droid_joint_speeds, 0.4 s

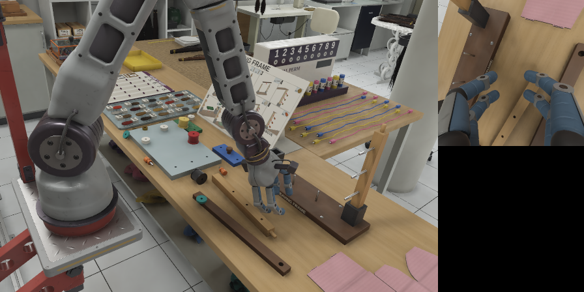R joints 29 22 138 -13 -9 140, 692 -224 88, 43 -20 -88, -84 -45 -31, 42, tips 19 -29 146, 18 29 147, -18 29 146, -18 -29 147. Torso joints 440. Base. Camera 120 -678 648, 54 67 -51, 81 -59 8

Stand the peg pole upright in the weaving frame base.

[-0.35, 0.03, -0.28, 0.60, 1.13, 0.62, 0.66, 0.000, 0.000, 0.000, 0.000, 0.000, 0.000, 0.000, 0.000, 0.000, 0.000, 0.000, 0.000, 0.000, 0.000, 0.000, 0.000]
